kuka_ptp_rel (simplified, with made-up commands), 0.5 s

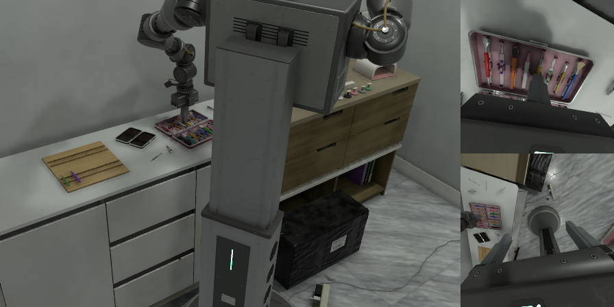R joints 140 -10 -132 102 -31 38 -156, 456 14 1273, 0 0 -100, 0 -100 0, 110. L joints 45 48 -80 59 -54 -11 -16, 454 497 797, 0 0 -100, 94 -35 0, 0. Torso joints 926. Base. Camera -1187 -377 1828, 78 31 -54, 41 -91 6

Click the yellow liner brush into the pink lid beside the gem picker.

R: PTP_REL {A1 -0.22, A2 -0.34, A3 -0.15, A4 -0.74, A5 -0.04, A6 0.44, A7 -0.21}
L: PTP_REL {A1 -0.41, A2 -1.38, A3 -0.38, A4 -2.92, A5 0.99, A6 1.02, A7 -1.33}
